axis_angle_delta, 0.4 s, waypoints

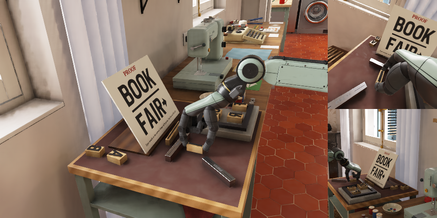R 658 -44 34, 10 27 -96, 95 -32 1, 27, tips 20 25 149, 20 89 150, 8 52 84, -13 48 75. Base. Camera 628 632 484, 16 -88 -44, -99 -14 -6

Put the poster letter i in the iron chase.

position: -2.5 -3.4 5.0; rotation: -0.79 -0.60 -0.11 15.6; gripper: 1.2; thumb: 0.1 1.2 -0.2; index: 0.1 -1.2 -0.2; middle: 0.0 0.0 -0.6; ring: 0.0 0.1 -0.4
base: 0.0 0.0 0.0
